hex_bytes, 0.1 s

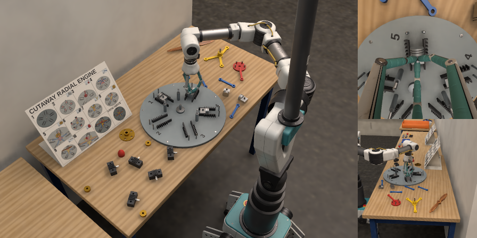R 55 1293 1306, 3 100 2, 57 0 -82, 3, tips 0 -7 199, 7 4 200, -7 4 199. Base. Camera 1346, 0 76 65, 100 1 0

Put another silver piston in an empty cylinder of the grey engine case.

80180580D800800800FC88007D08178318248257CE818824800800800
